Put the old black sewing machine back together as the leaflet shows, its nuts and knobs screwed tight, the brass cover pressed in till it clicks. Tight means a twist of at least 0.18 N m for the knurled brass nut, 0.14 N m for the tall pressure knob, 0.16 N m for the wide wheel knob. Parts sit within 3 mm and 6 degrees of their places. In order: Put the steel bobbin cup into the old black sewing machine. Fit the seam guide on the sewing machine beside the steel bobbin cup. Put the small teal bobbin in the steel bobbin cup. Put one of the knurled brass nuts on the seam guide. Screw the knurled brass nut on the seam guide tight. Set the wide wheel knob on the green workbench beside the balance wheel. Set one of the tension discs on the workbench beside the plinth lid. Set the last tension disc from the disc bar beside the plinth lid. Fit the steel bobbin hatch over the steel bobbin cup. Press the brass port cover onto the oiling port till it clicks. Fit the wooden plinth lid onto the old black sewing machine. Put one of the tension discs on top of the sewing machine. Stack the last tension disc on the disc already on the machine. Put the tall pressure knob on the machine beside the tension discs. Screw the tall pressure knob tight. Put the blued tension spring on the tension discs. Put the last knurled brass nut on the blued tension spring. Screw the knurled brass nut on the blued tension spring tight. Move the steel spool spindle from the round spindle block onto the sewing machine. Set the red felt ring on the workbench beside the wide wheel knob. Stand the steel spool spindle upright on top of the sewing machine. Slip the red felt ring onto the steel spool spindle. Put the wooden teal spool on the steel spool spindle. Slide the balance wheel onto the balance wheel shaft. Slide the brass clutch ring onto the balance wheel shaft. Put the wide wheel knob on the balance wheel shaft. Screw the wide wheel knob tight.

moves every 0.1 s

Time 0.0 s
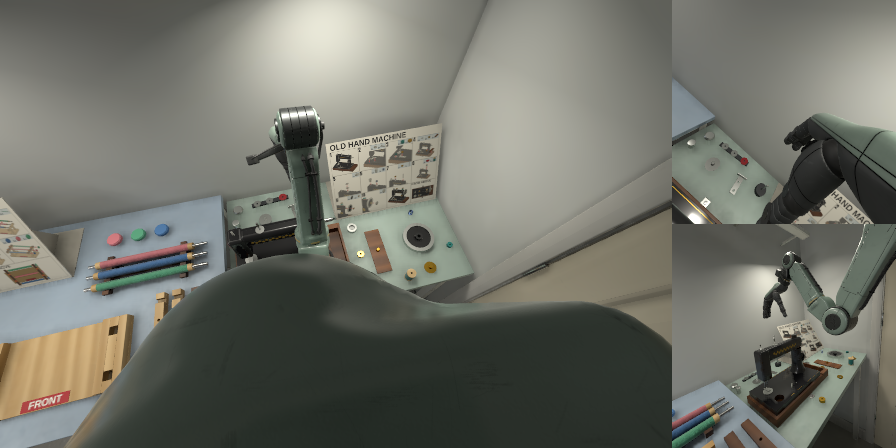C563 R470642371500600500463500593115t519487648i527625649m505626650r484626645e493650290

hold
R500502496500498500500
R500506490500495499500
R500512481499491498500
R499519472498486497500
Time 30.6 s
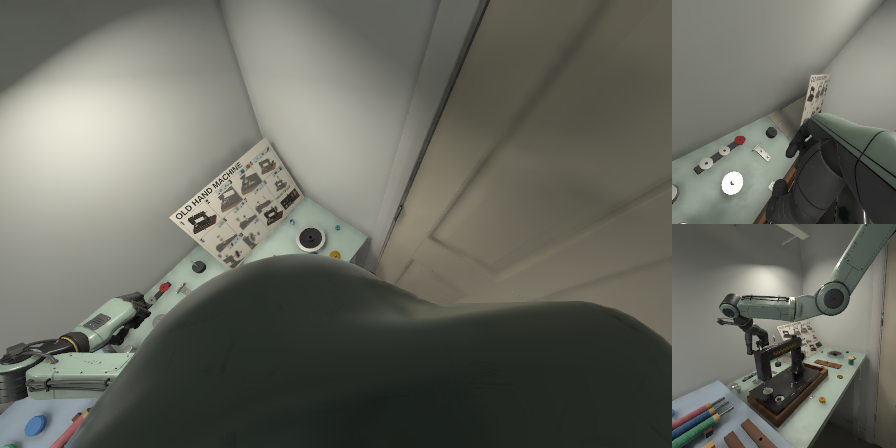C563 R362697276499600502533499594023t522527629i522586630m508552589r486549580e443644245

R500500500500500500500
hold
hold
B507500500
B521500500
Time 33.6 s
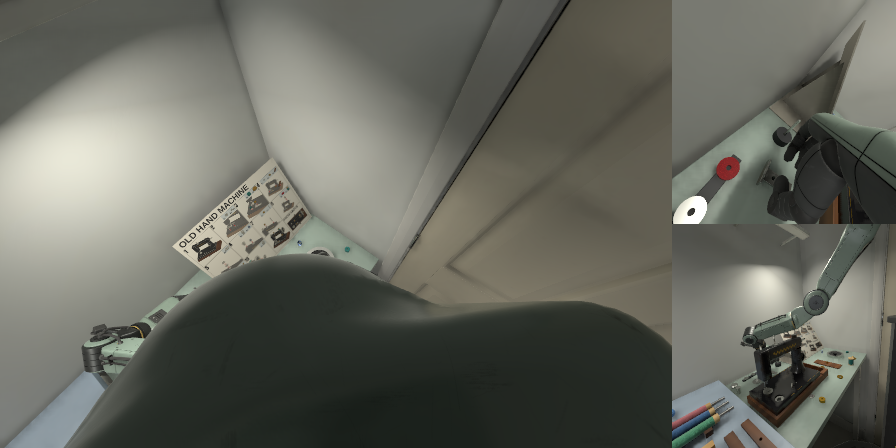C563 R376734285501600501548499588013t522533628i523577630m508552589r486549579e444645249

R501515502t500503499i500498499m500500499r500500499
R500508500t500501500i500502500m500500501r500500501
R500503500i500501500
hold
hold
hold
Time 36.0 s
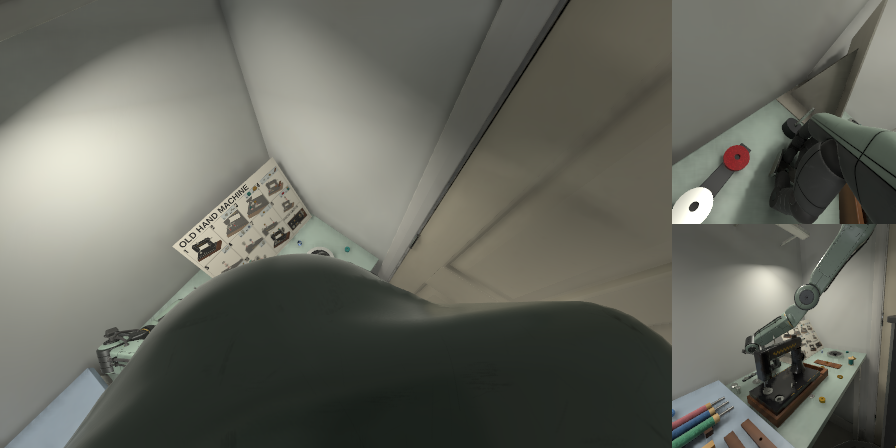C563 R376743285501600502548498588006t522538628i524575631m508552590r486549580e435638250

Rt500497500i501495500
Rt500498499i500498499m500500499r500500499
Rt500503498i500497498m500500497r500500497
Rt501506498i501496497m500499496r500500496
R500498500t501506498i501495497m500500496r500500496
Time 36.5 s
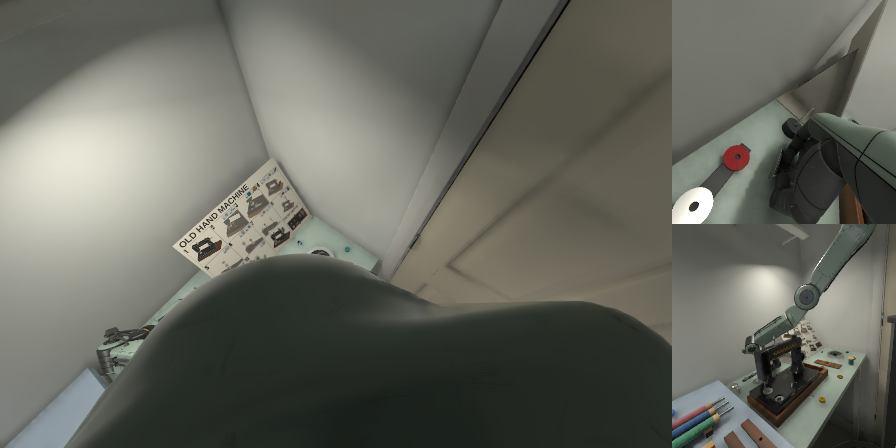C563 R376743285501600502548498588006t522537628i524573630m508552586r486549576e436638250

R500493500t501507498i501493497m500500496r500500497
R500486500m500500496r500500497
R502481498499503501500m500500496r500501497
R504477496497505502500t500508497i501493497m500500496r500501497
R505476496496506502500m500500496r500501497
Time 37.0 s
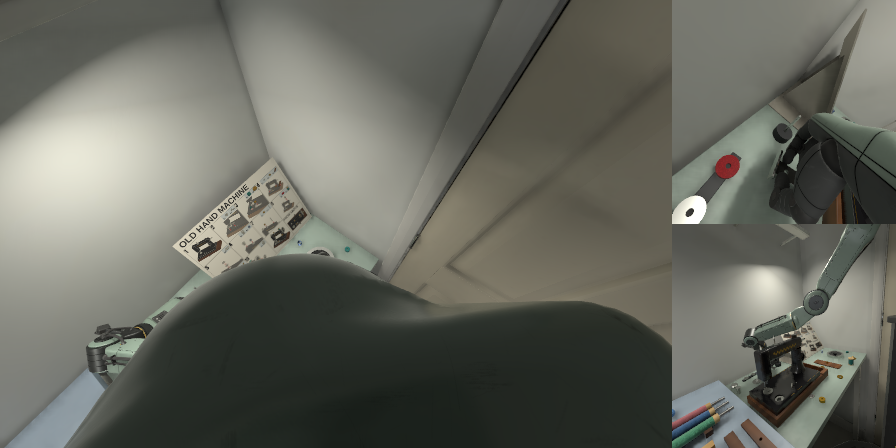C563 R376735284500600500551500586006t522537629i524572630m508552580r486550572e444645249

R508475499496505501500
R512473504497503501500m500501497r500501497
R515471507498501500500
R517469509498500500500
R521467513499498500500
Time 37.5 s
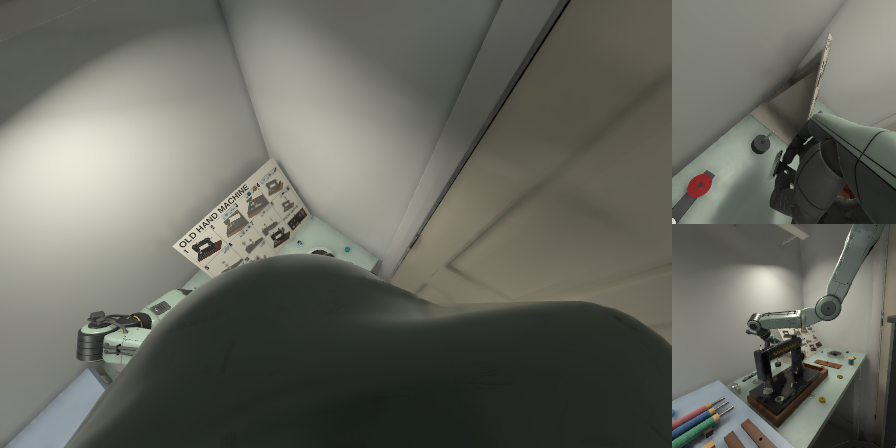C563 R384717287497600494555506584007t522537629i524572630m508553576r486551568e456651250

R525465517500496499500
R528462520500494499500
R530461523501492499500
R532461526501490499500
R532460528501488500500
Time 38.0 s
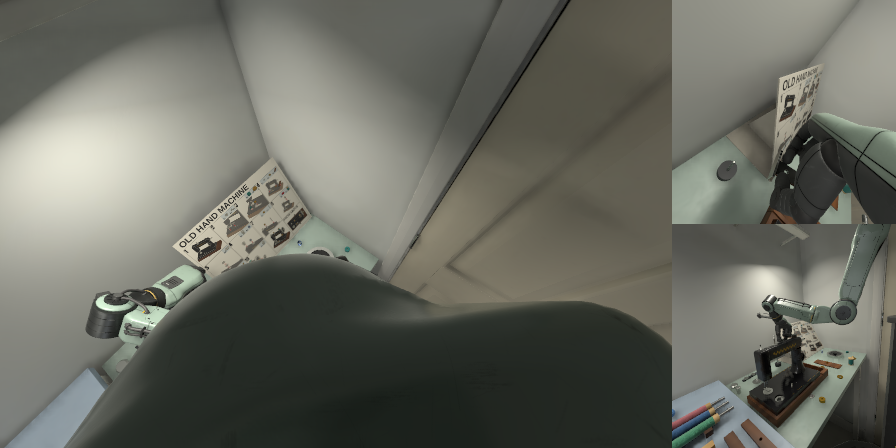C563 R400695299498600494541506591007t522537629i524572630m508553576r486551568e472657252

R533460529501486500500
R533461530501485500500
R532462531502485500500
R531464531503485500500
R526469526502487500500
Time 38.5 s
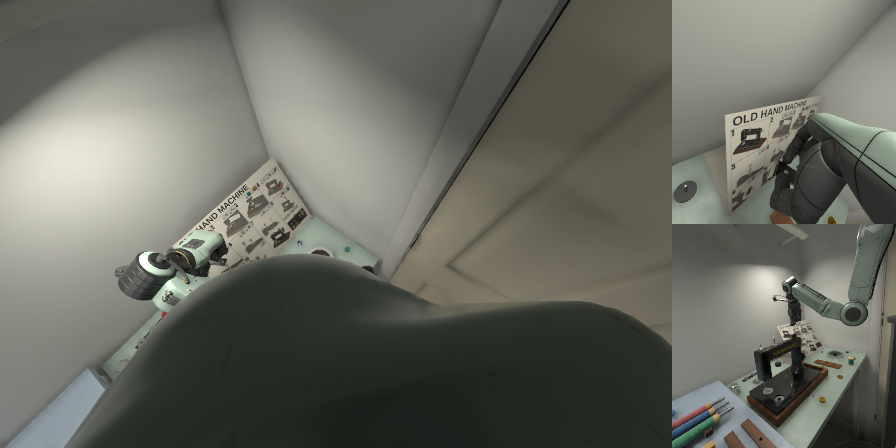C563 R416676314498600496517505599007t522537629i524572630m508553576r486551568e484659253

R520476520502490500500
R513485514502493500500
R507492508
R503496503501499499500
hold
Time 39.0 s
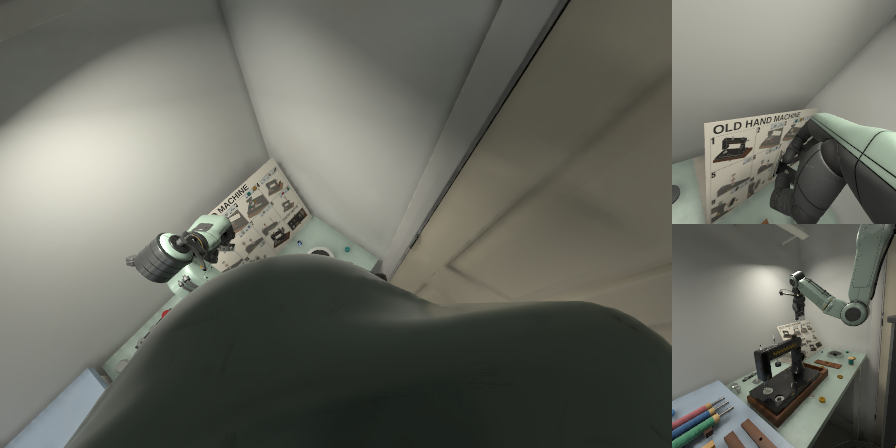C563 R423668321498600497505503600007t522537629i524572630m508553576r486551568e486660254

hold
R500500500
B500500502
B500500507
B500500515
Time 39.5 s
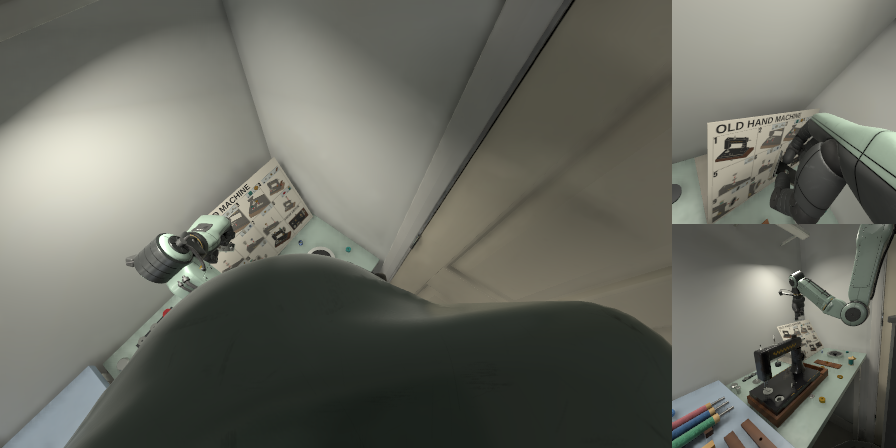C563 R423668321499600498505502600007t522537629i524572630m508553576r486551568e486660254

B500500523
B500500530
B500500536
B500500542
R499500499 B500500548
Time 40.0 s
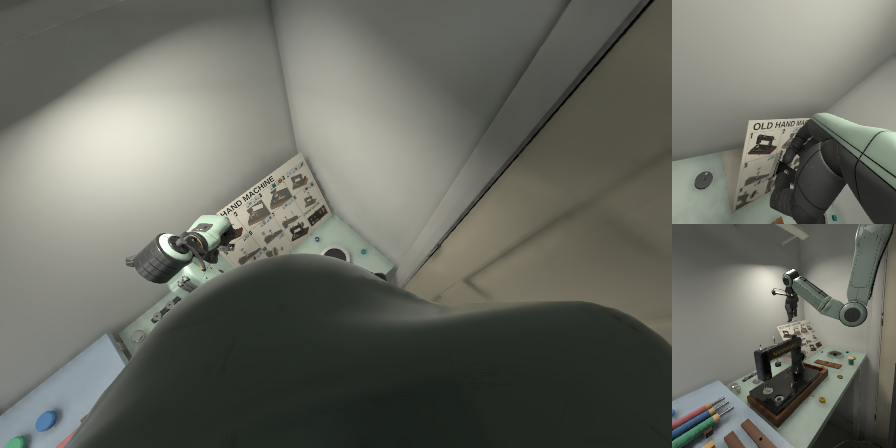C563 R423668321499600498505502600007t522537629i524572630m508553576r486551568e486660254

B500500553
B500500556
B500500560
R500499500 B500500563
B500500565
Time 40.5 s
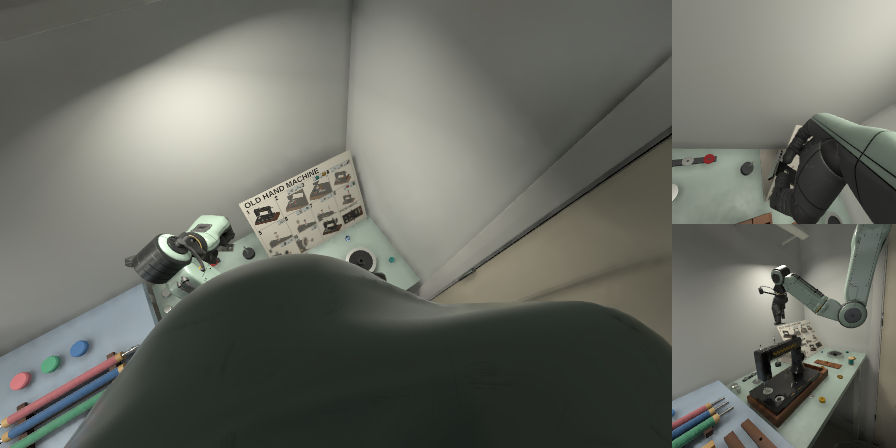C563 R423668321499600498505502600007t522537629i524572630m508553576r486551568e486660254

B500500566
R500500500500499501500 B500500567
B500500566
R501500500500500500500 B500500565
B500500563
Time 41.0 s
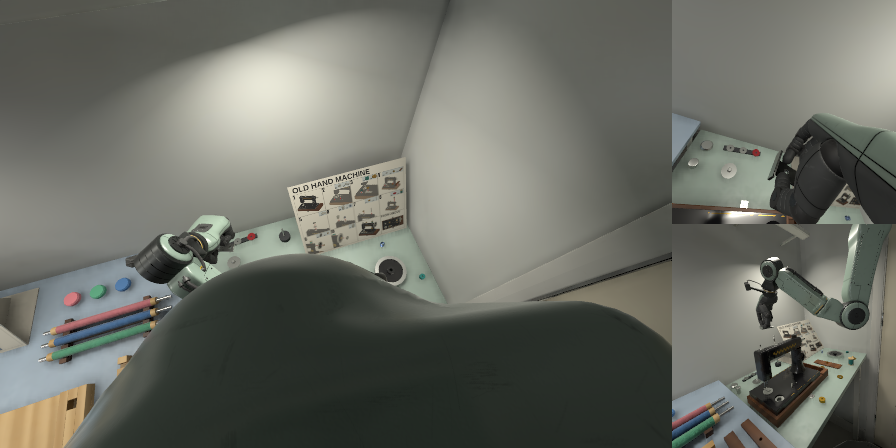C563 R423668321498600498504502600007t522537629i524572630m508553576r486551568e487660254

B500500559
B500500556
B500500552
B500500547
Rt501508496i501494498m500501500r500501499 B500500541
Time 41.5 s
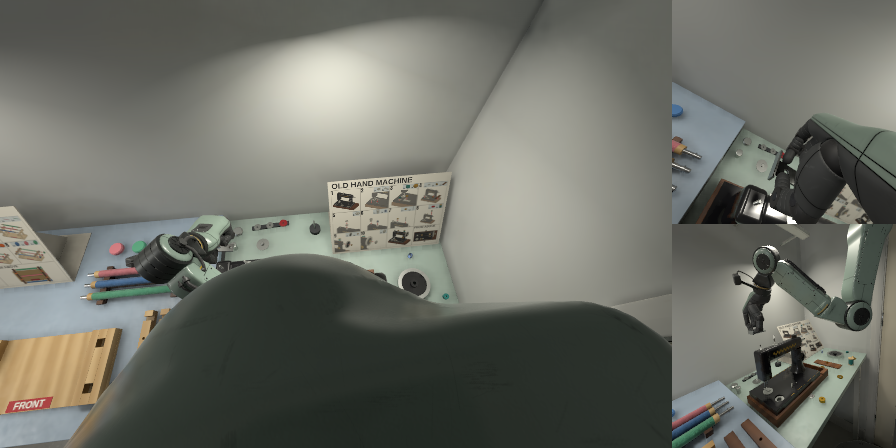C563 R423668321498600498505502600007t522537629i524572630m508553576r486551568e486660254

B500500534
B500500528
B500500521
B500500514
R501499501 B500500507
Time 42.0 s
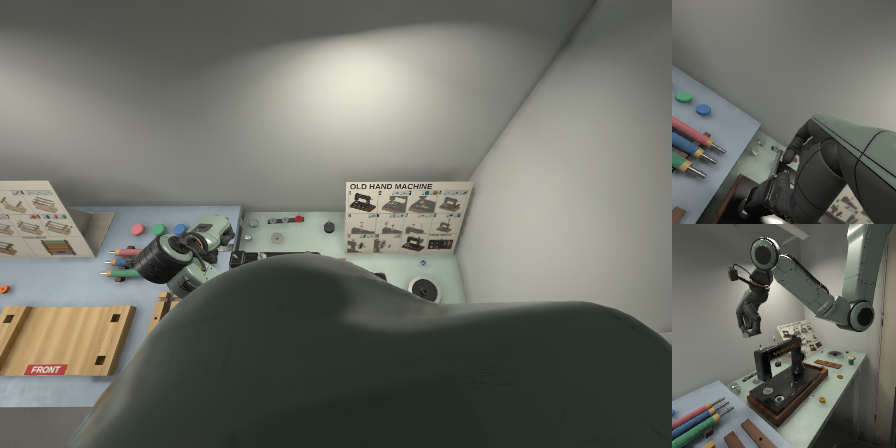C563 R423668321498600498505502600007t522537628i524573631m508554576r486552567e486660254

B496500502
B485500499
B472500499
B461500499
B453500500
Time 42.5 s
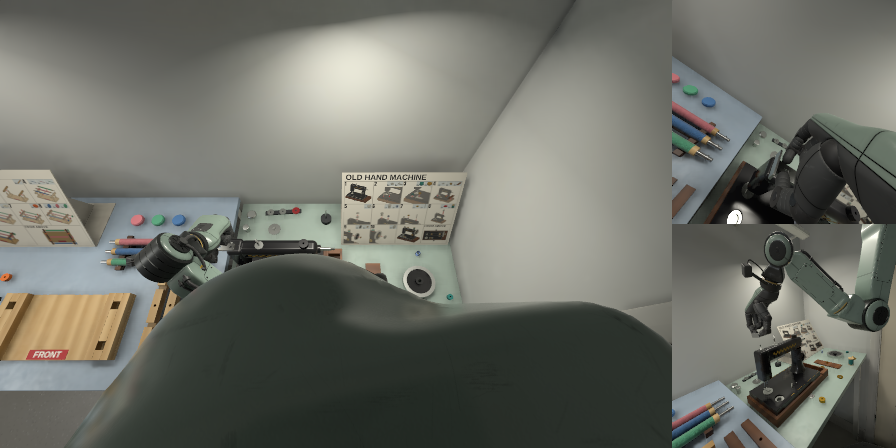C563 R423668321498600497505503600007t522537628i524573631m508554576r486552567e485660256

B448500500
B448500500
B451500500
B458500500
B467500500
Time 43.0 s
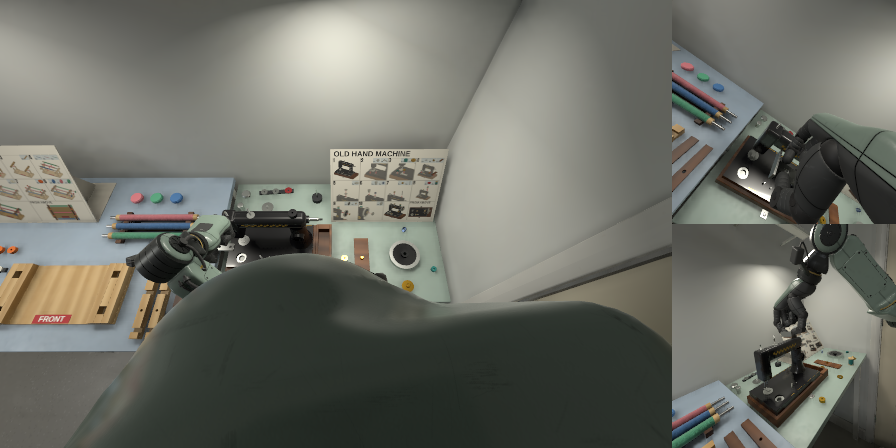C563 R423668321498600498504502600007t522537628i524573631m508554576r486552567e485660256

B478500500
Ri502492496
hold
R499502504
hold
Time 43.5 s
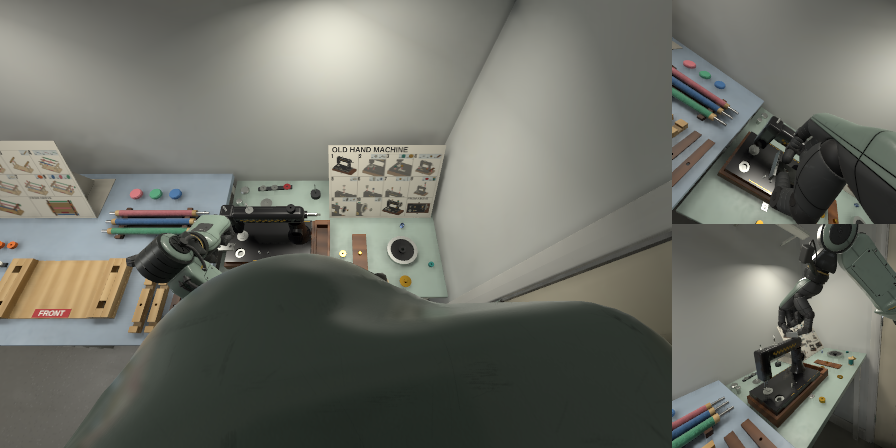C563 R423669320498600497505503600007t522537628i525573631m508554576r486552567e487660252

hold
hold
hold
hold
hold
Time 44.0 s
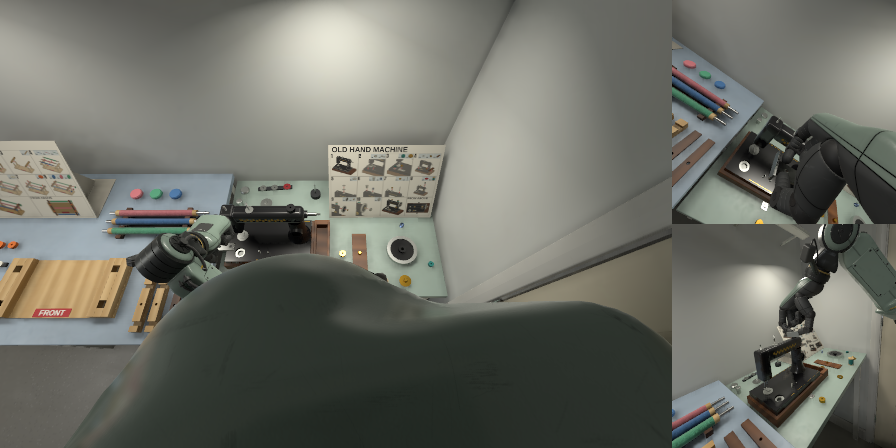C563 R423668321498600498505503600007t522537628i525573631m508554576r486552567e486660253

hold
R502507500
R504518502501502501500
R506531504502503501500
R507543506503503501500
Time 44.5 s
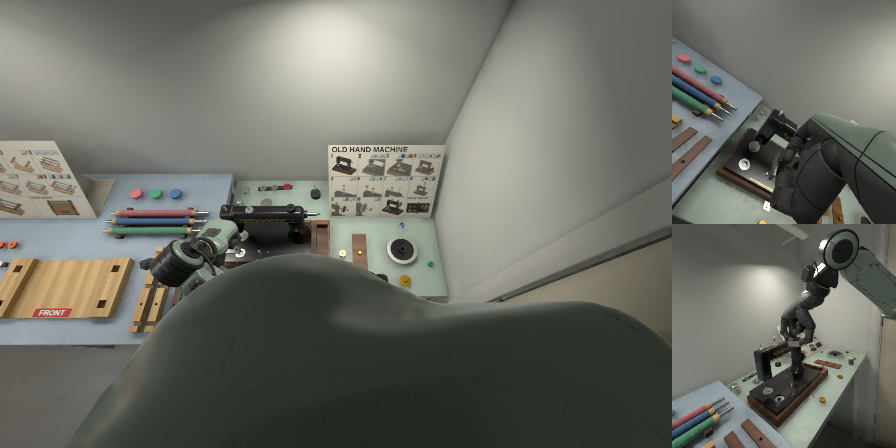C563 R425679322497600499507501600007t522537628i525573631m508554576r486552567e491660251

R508551508504504502500
R510556509504505503500
R510557510503504502500
R510556514503502501500
R510550523501498499500
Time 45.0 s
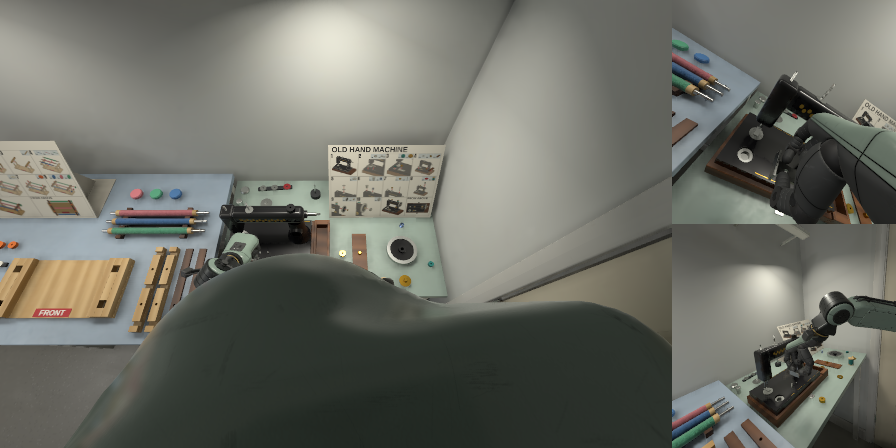C563 R430709329496600504513496599007t522537628i525573631m508554576r486552567e501661244

R509542530499493498500
R507529530499490497500
R505519523500491497500
R502511513500494498500
R500507504
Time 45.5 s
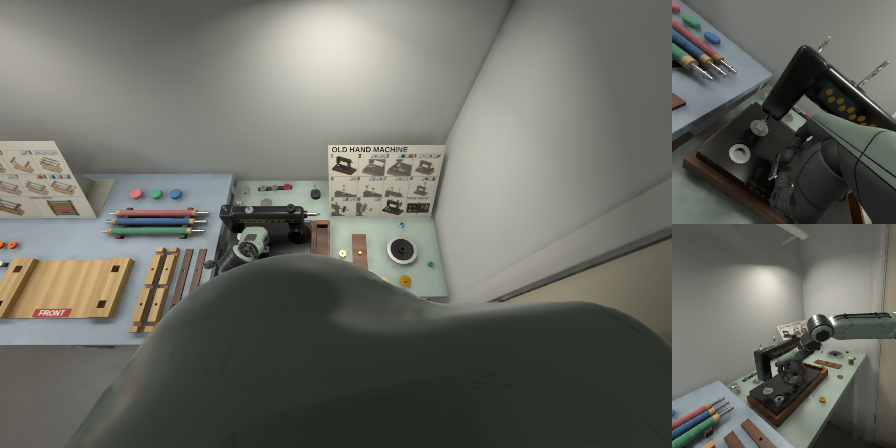C563 R432722341500600501499499600007t522537628i525573631m508554576r486552567e497661247

R500503500501500500500
hold
hold
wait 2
R500500500502502501500
R500501500504505504500
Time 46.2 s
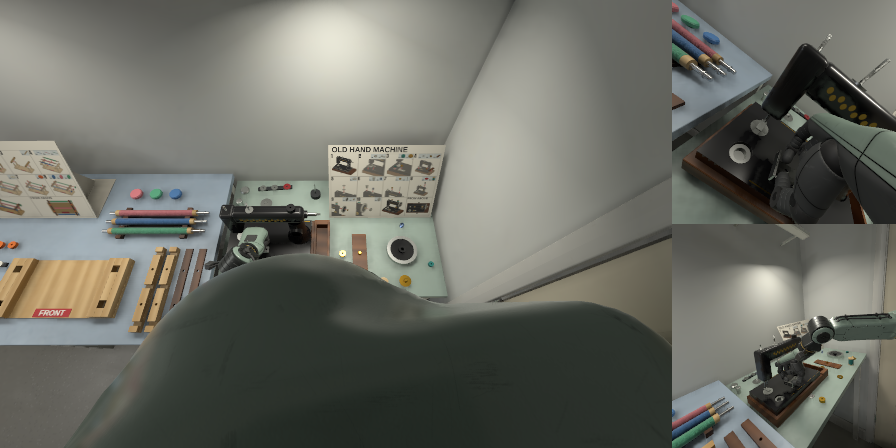C563 R432723341499600504500496600007t522537628i525573631m508554576r486552567e497661247

R501502499504505505500
R501503500
R500505500501501501500
R499506500
R499505500
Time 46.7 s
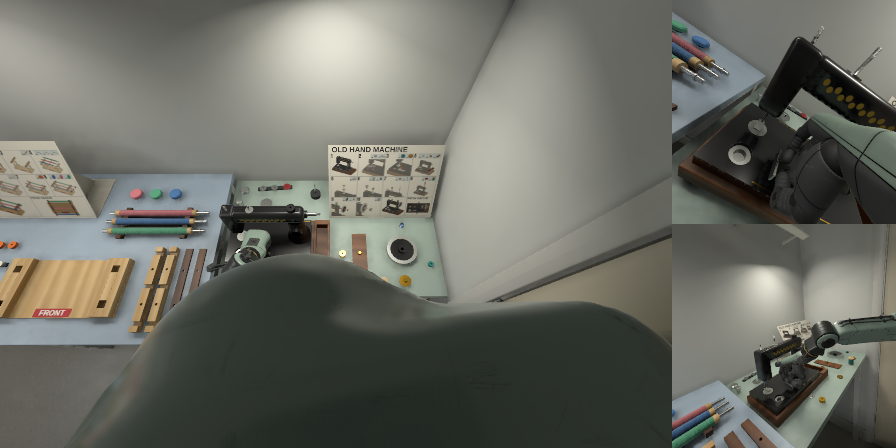C563 R432725341495600508506493600007t522537628i525573631m508554576r486552567e499661246

R500505500
R501505500
R500505500
R500504500
R500502500
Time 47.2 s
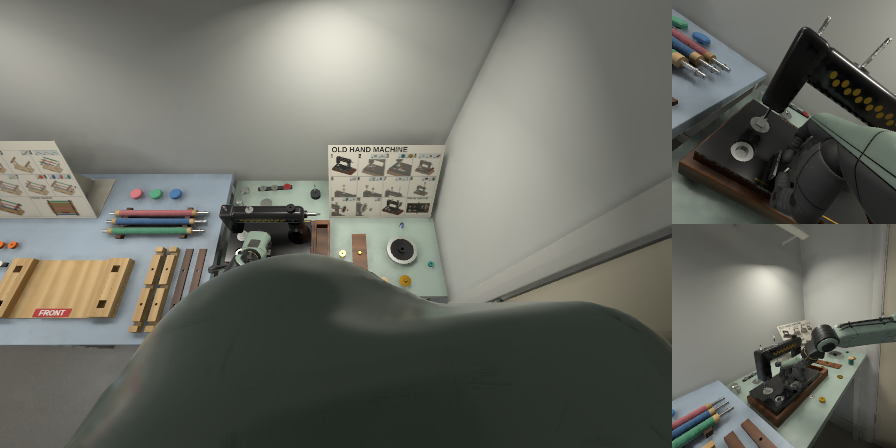C563 R432728341495600508505493600007t522537628i525573631m508554576r486552567e498661246

hold
R500500500
hold
Rt501505498i500495497
R500500500500501500500t500501500i500499500
R500499500t500499500i500501500
R500499500500500500500
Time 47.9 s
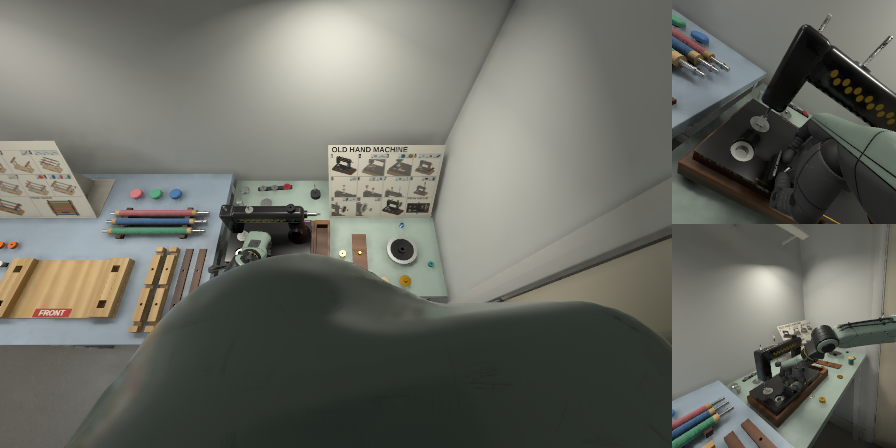C563 R432728341495600508506493600007t522537629i524573631m508554576r486552567e498661246

R500496500500499500500t500498500i500502500
R500490500t500496500i499505500m500499504r500498504
R502483497500503501500i499505499m500498508r500497507
R506480490501511504500t500499500m500498509r500497508
R514480483501519505500m500500507r500499507
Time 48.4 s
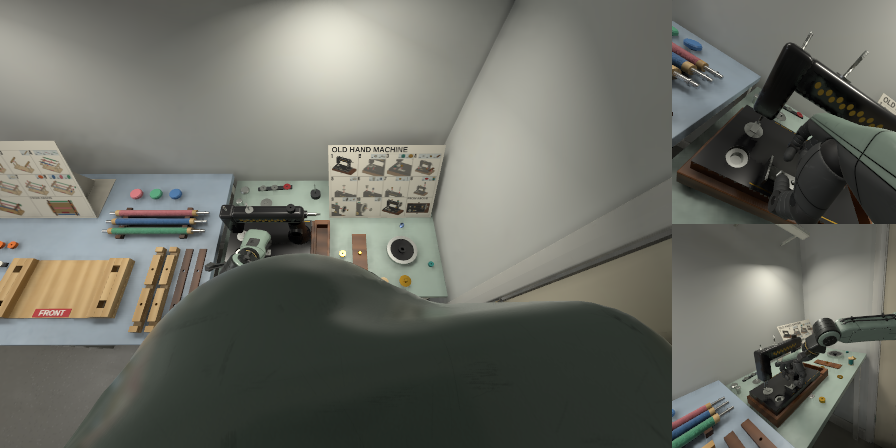C563 R434721339493599509513492599013t522533628i524578631m508552584r486549574e500661244

R525482480501526505500m500501505r500500505
R536484481500530504500
R546488484499530502500m500500502r500500502
R553492488497530500500
R557494492496529499500
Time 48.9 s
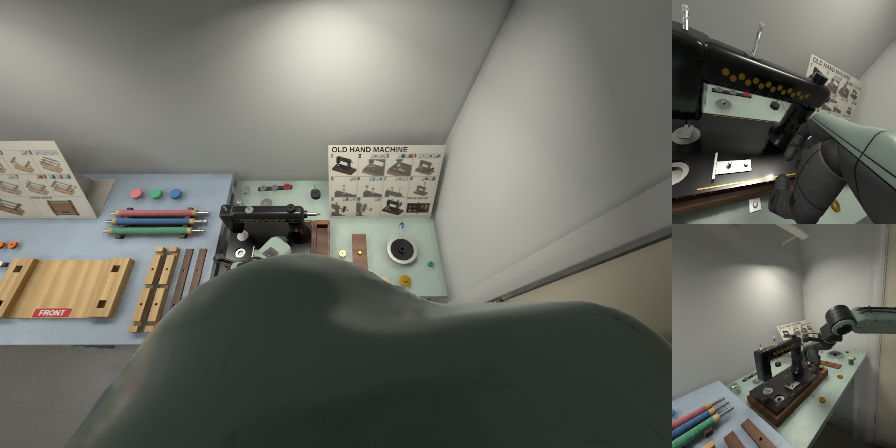C563 R451714331491599513558494581012t522534628i523579630m508552589r486548579e507660238

R557496495496527498500
R558498496496526497500
R558499497495525497500
R558500499495525497500
R559501500496524497500
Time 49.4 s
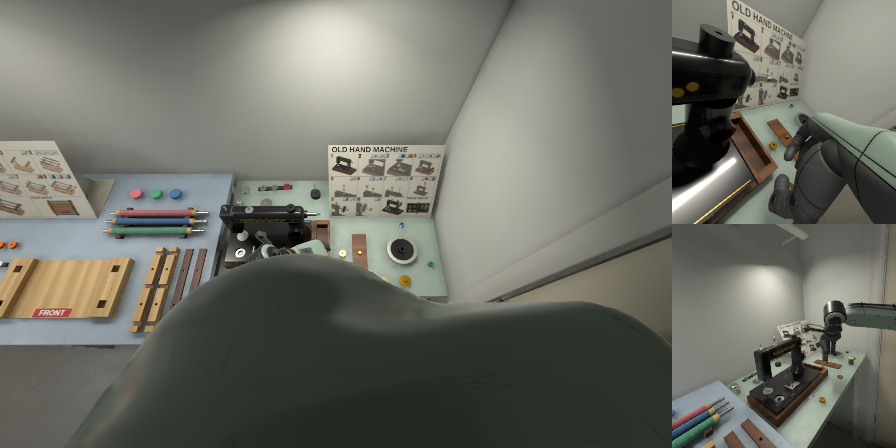C563 R483712328498600507590499544012t522534628i523579630m508552589r486548580e505660235

R559502501496524497500
R559502501496524497500
R559502502497524498500
R559502503498524498500
R559503503498524498500
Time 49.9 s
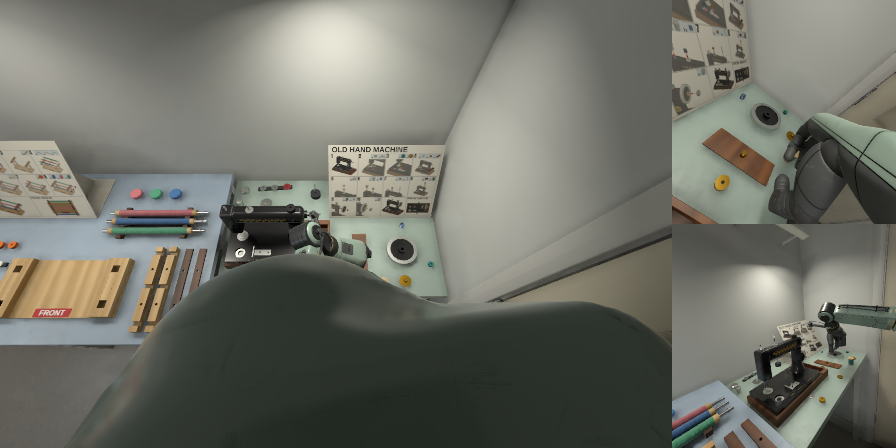C563 R519713329502600500600498496012t522534628i523579630m508552589r486548580e500661241

R560503503498524498500
R560504504499523499500
R559505504500523499500
R559505504500523498500
R559506504500523499500
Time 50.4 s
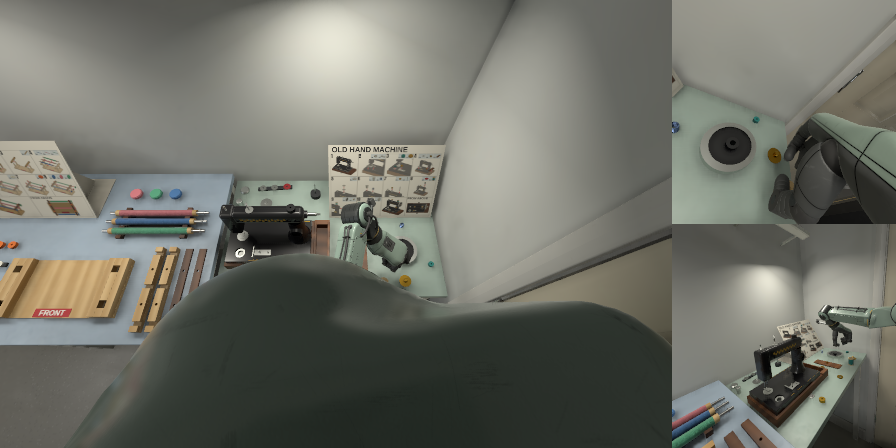C563 R551715331501600498589498454012t522534628i523579630m508552589r486548580e502660259

R559508504500522499500
R558510504500521499500
R554513504501520499500
R549515504501518499500
R539518503501515499500
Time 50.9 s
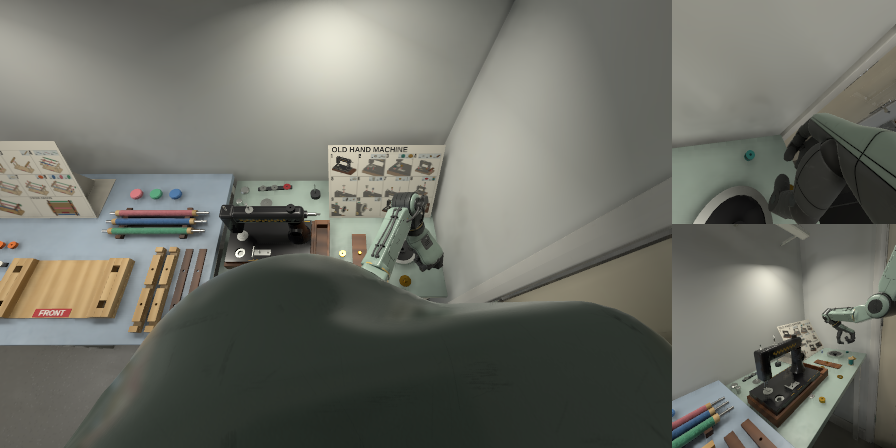C563 R580722333499600498564499424012t522534628i523579630m508552589r486548580e517653280

R531520502501511499500
R526522502501509499500
R519523502501507499500
R511523500501504499500
R505519500
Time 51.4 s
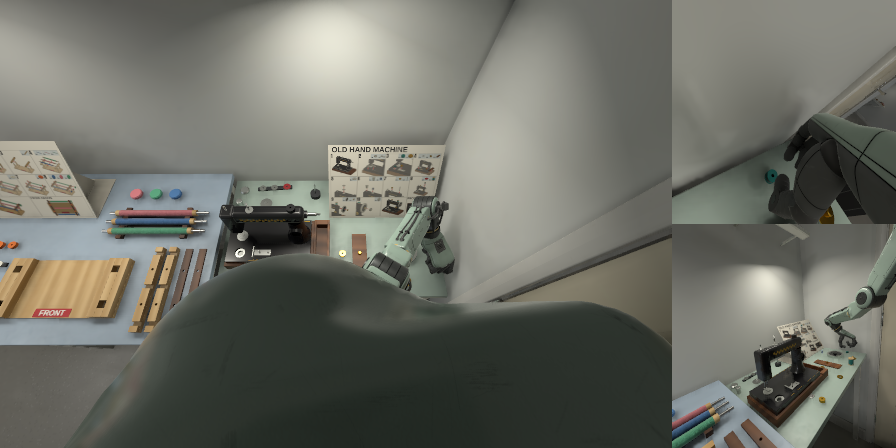C563 R593735334500600500551500414012t522534628i523579630m508552589r486548580e530644292

R502511500501501500500
R500505500
hold
hold
hold
hold
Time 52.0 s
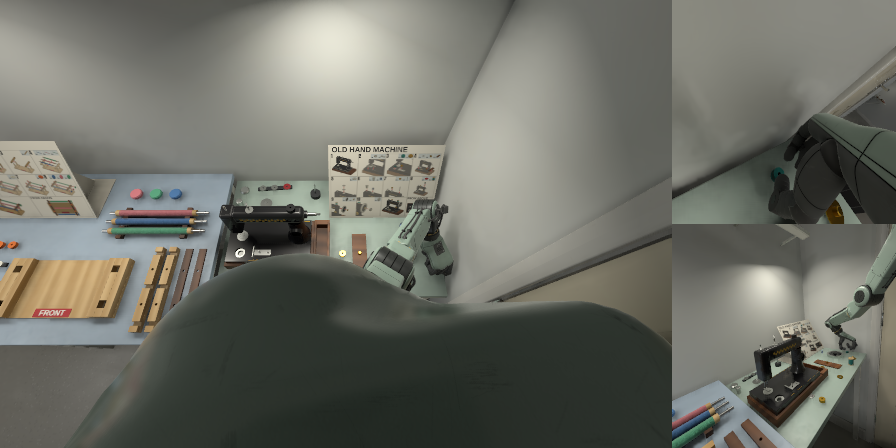C563 R593738335500600500551500414012t522534628i523579630m508552589r486548580e532642294

R500504500
R500508500499499500500t500503499i500497499m500500499r500500499
R500508500t500501500i500499500m500500501r501500500
R500506500t500502500i500498500m499500500r500500499
R500503500t500499501i500501501m500500501r500500501
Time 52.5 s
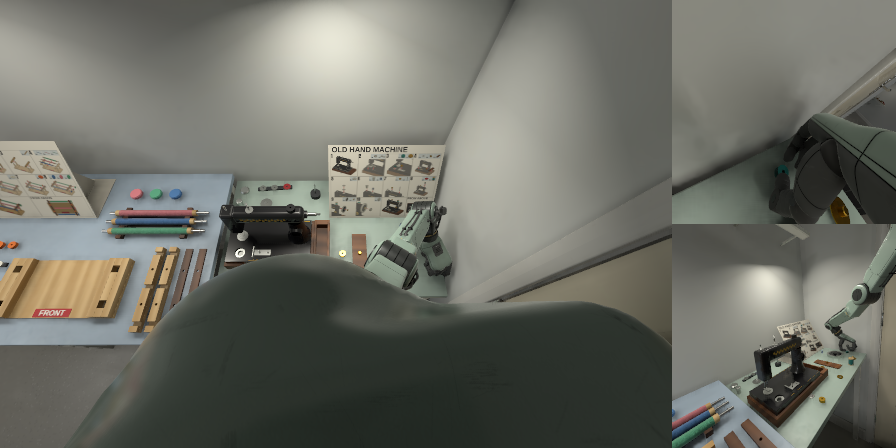C563 R593741335500600499551500414010t522535628i523577630m508552589r487548579e533639297

hold
Rt500499500i500501500
hold
Rt500502500i500498500
Rt500505500i500495500
hold
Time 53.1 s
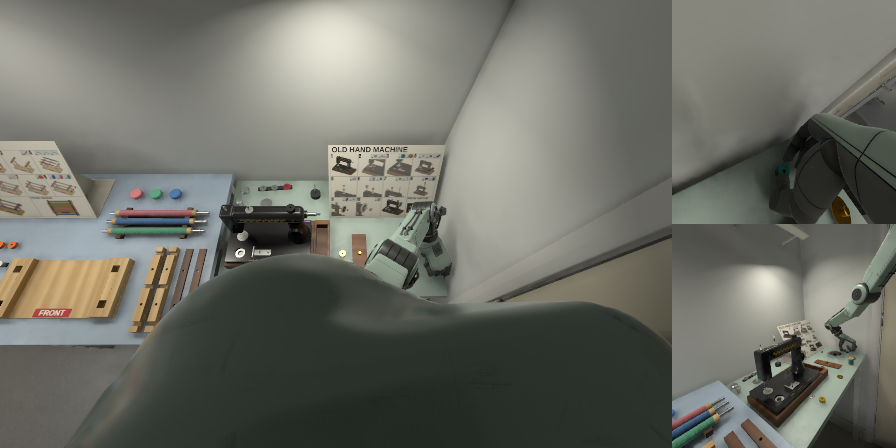C563 R593741335500600499551500414008t522537629i524576631m508552590r487548580e534639298

Ri500495500
Ri500495500
Rt500497500i500499500
Rt501500498i501498498m500500498r500500498
Rt501504497i501496497m500499496r500500496
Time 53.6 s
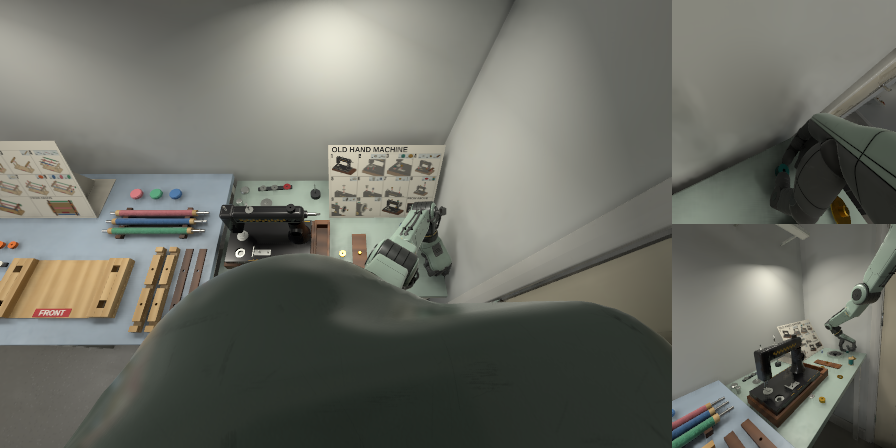C563 R593741335500600499551500414005t522537629i524571630m508552589r487548580e534639298

R500499500t501508497i501492497
R500492500m500500496r500500496
R498485500t501505498i501495498m500500496r500500497
R493481500500499500500m500500496r500500497
R487480500500497500500m500500496r500501497
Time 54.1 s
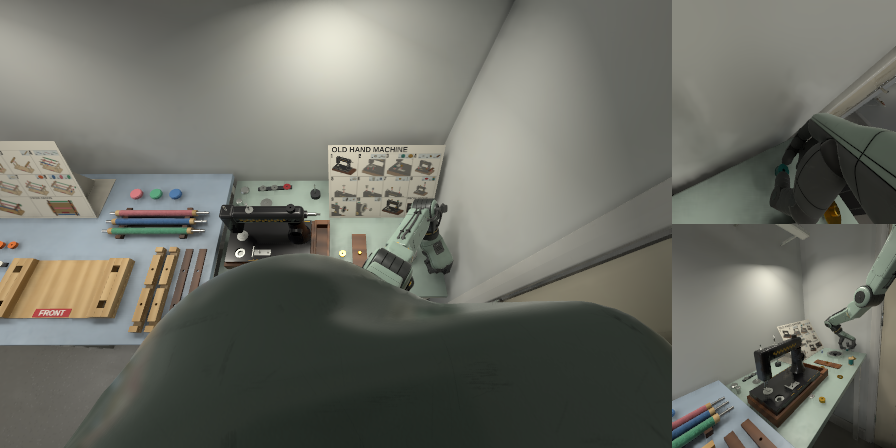C563 R592736335500600500552500414005t522537629i524571631m508552583r487548574e530644293

R484478500500496500500t500507498i501494497m500500496r500501497
R478479500500495500500t500507497m500500496r500501497
R470480501501493500500t500508497i501493497m500501497r500501497
R464481501501491500500i501493496m500501498r500501497
R456482501500489500500m500502498r500501498
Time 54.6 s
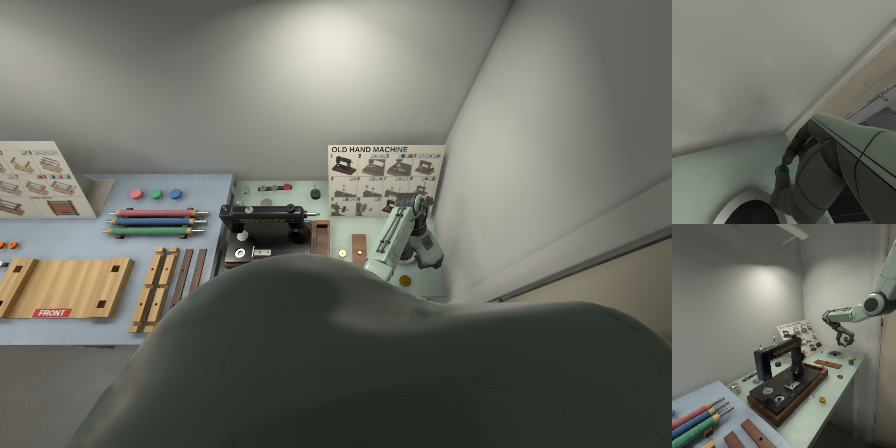C563 R578724335500600501562501421005t522538629i524571631m508553577r487550569e517653280

R447484501500487501500r500501499
R441486501501485501500
R440488501501485501500
R439491501501485501500
R439492501501484501500
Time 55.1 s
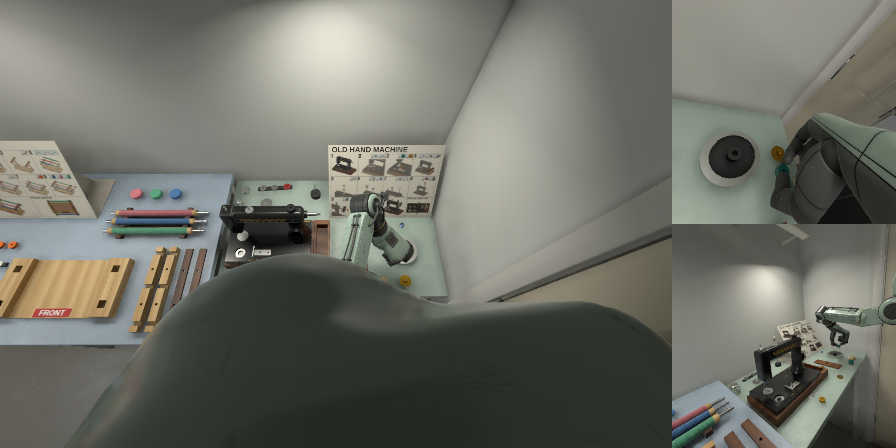C563 R547716335500600503580502441006t521537629i524571631m508554576r487551568e503659264

R439493501501484501500
R439494501501484501500
R439495501501483501500
R439495501502483502500
R439495502502484502500
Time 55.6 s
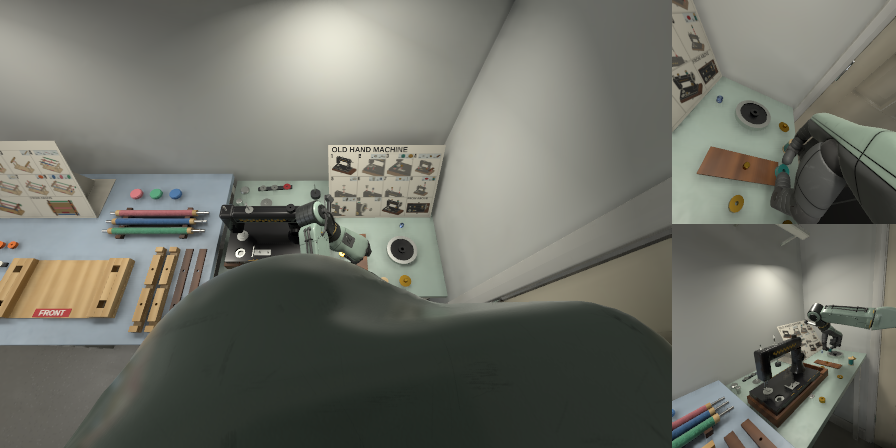C563 R514713336499600505595502468006t521537629i524571630m508554576r487551568e498661254

R439496502501483501500
R439496502501483501500
R439496502501484502500
R438496502501484502500
R438497503501484501500
